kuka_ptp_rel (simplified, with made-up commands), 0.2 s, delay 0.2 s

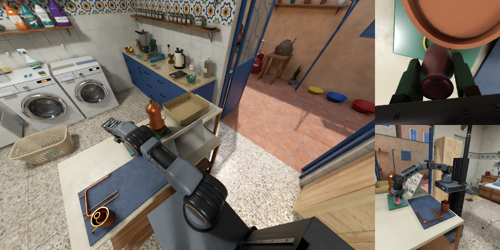R joints -15 72 44 -11 62 81, 679 136 908, 8 -15 -99, -87 -49 1, 41. Torso joints 584. Base. Camera 4 118 1613, 55 -42 -72, -61 -80 0

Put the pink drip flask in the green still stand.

PTP_REL {A1 -0.04, A2 0.14, A3 -0.24, A4 0.02, A5 0.11, A6 0.01}
GRIP(31.3)
